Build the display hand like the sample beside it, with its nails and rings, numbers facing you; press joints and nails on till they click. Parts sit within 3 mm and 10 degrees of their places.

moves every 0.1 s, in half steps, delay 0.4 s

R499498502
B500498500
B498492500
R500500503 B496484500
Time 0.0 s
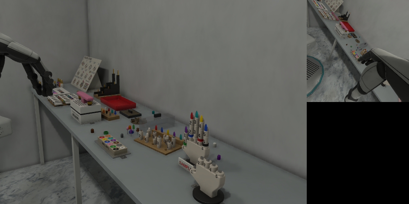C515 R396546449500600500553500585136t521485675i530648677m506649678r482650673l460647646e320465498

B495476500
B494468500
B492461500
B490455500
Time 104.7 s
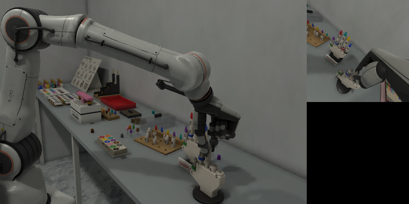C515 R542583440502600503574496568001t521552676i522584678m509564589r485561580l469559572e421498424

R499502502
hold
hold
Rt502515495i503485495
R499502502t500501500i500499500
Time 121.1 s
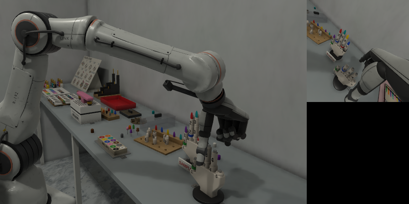C515 R546581435501600503567497574096t521487676i521647677m509562606r486557594l470556585e427500422

R457456595480518490500t500513500i500489500
R466462600479522488500t500511499i500489500
R476466600480522487500t500509495i500489500
R485474595481520488500t500509489i500488490
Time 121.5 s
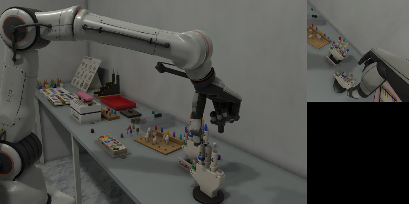C515 R541570441504600499570498571069t521505677i521630678m509562606r486557594l470556585e417498425

R491480594481520488500t501509483i501488484
R496488593481522488500t500504491i502489481
R500496598480524487500t501504490i502490488
R506506600478524486500t502508494i502490495
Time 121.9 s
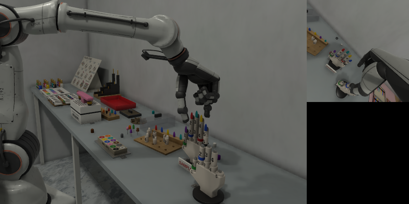C515 R534562461511598482581502559047t522521675i521616678m509562606r486557594l470556585e403496428

R509516606478524486500t501508494i499499506
R512532605478522486500t502518494i499498504m500500497r500501497l500500498
R513548604480522487500t500498499i501497497m501500500r500501500l501500500
R515566595483520489500t500499501i501496495m500500501l500500501
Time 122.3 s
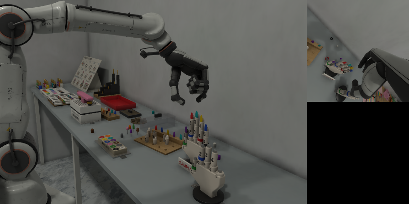C515 R533558481514593466590502544030t522530660i523599658m509562606r486557594l470556585e407496432

R516582583486516492500t500501501i501499495m500500501r500500501l500500501
R515600562488510496500t500502501i500500499
R509604540492506497500
R504596518
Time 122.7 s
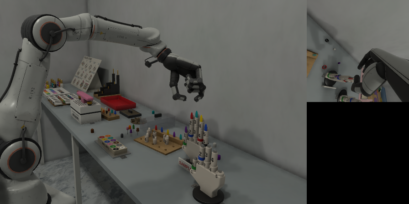C515 R536564504516585449596498527013t524543653i524594660m509562604r486557593l470556584e422502450

R500582503
R500558497500500500500m500500501
R499540494
R499524494
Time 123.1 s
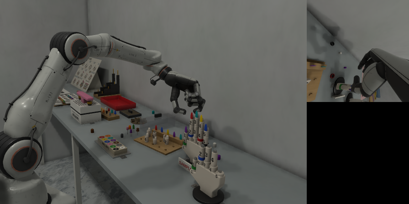C515 R539584519514579440598495518015t524541655i525593656m509562605r486558594l470556585e433513468

R500520490
R500518490
R502518491
R500518490
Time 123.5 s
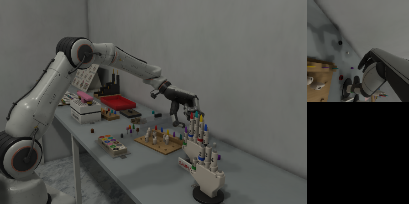C515 R539597519515578440598495517015t524541655i525593656m509562605r486558594l470556585e435516471

R500516490
R501512493
R501512493
R499512492
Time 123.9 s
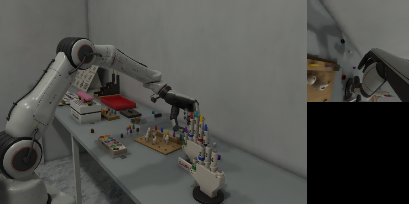C515 R539602518515579440598495517015t524541655i524593656m509562606r486558594l470556585e436516471

R499510494
R501508496
R501506496
hold
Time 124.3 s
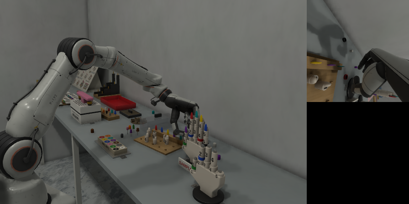C515 R539606516515579440598495517015t524541655i524593656m509562606r486558594l470556585e436517471

hold
R498498499
hold
hold
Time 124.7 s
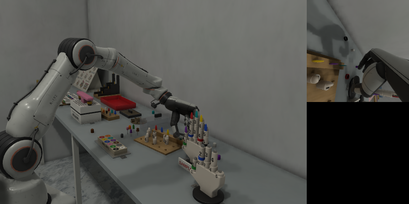C515 R540608515515579440598495517015t524541655i524593656m509562606r486558594l470556585e437517471

R500498497
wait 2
R498502496
R499520489
R501538483501498498500
R502546481
R502542481
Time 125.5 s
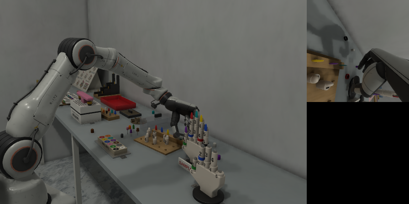C515 R540608515515579440598495517015t524541655i524593656m509562606r486558594l470556585e437517471

R501536483
R501528483
R501518486
R500514487
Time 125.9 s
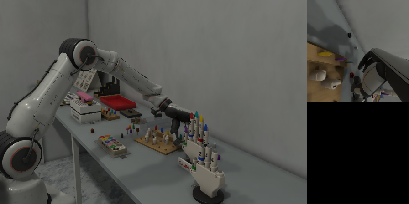C515 R540617512516579440598494518015t524541655i524593656m509562606r486558594l470556585e438517471

R499508492
R499506494
hold
Rt501499501
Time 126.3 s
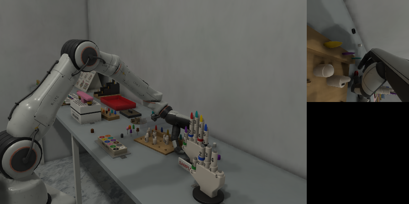C515 R540622509516579440598494518015t524541655i524593656m509562606r486557594l470556585e439518471

hold
Rt502499501
hold
R500500497t503499502
R498498499t502501501i500498500
Rt501504501i500495500
hold
Ri501495500
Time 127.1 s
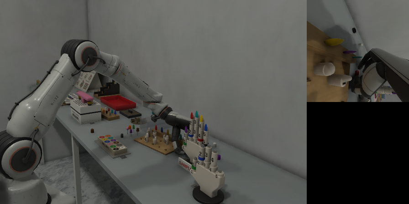C515 R541623508516579441598494518015t523541654i524593656m509562606r486557594l470556585e439518471

Rt501502500i501495500
Rt501502500i501495500
Rt500503500i500495500
Rt501499500i500499500
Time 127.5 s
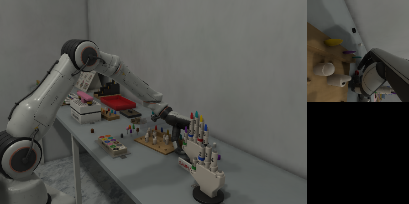C515 R541623508516579441598494518010t524544654i525589656m509562606r486558594l470556585e439518471

Rt501501499i500498498m500500497r500500498l501500498
Rm500499495r500500496l501500496
Rt501503499i500497499r500500496
Ri500498500m500500495r500500496l500500496
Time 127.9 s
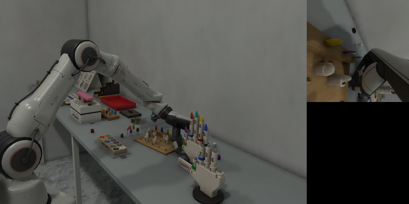C515 R541623508516579441598494518006t524545655i525584657m509562606r486558594l470556585e439518471

Rr500501496l500501497
Rm500501497
Rm500501498l500501499
Rr499501499
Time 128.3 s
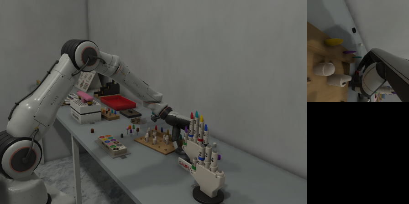C515 R541623508516579440598494518006t524545654i525584656m509561601r486557590l470556581e439518471

Ri501497499m500500498r499501498l500501499
Rm500500498l500500498
hold
Ri500497499r500501499l501500499
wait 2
R500498500
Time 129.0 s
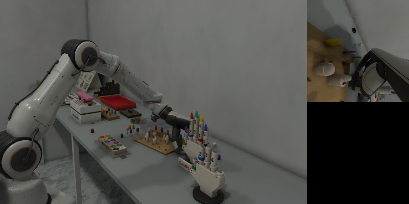C515 R540623508516579440598494518006t524545654i526584656m509562595r486559585l469557576e439518471

R499494502
R498490503
R497482508i500498499l500500501
R497474513m500500501r500499501
R495468516
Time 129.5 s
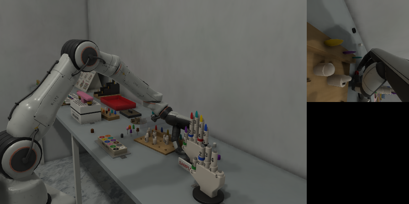C515 R541623508516579440598494518006t524545654i525584657m509562595r486560584l470558576e439518471

R477468517
R454470517
R431476505
R419486488
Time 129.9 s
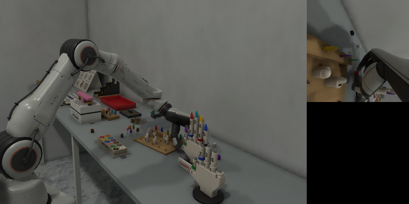C515 R540619511516579440598494518006t524545654i525584657m509562595r486559585l469558577e438518471

R419494468
R427502454
R437510441
R451516436i501497499
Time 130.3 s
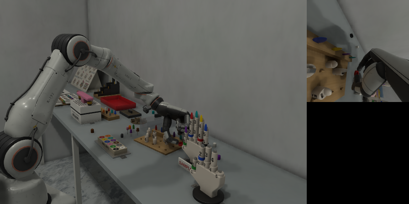C515 R529613513516579441598494519006t524545654i525584657m509562596r486559585l469558577e432514469

R464524442t500503500l501500500
R473528454m500500499r500501499
R482528468
R490524480m500500501
